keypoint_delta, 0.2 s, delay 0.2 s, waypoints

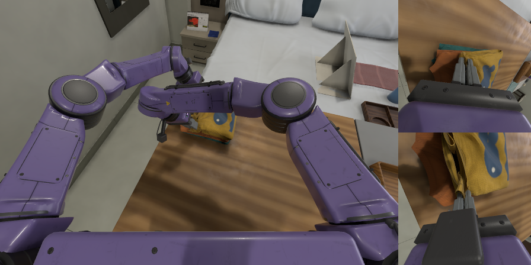R -23 532 374, 51 84 19, 85 -45 -29, 7. L 13 531 514, 50 86 -5, 82 -49 -28, 7. Base. Head 0 57. Camera 607, 0 84 54, 100 0 0

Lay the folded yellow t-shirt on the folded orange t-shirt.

R486507507505498496497502498 L487508505496502502503498500 B500500500 E496495
